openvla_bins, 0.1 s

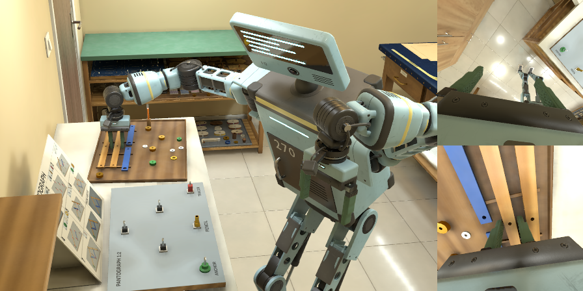R -403 -2 2197, -2 88 48, -100 1 -6, 31. L 229 130 1198, -2 88 47, -61 -38 70, 110. Base. Camera 1067, 1 -88 -47

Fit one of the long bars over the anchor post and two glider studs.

128 128 128 128 128 128 34 128 128 128 128 128 128 255 128 128 128
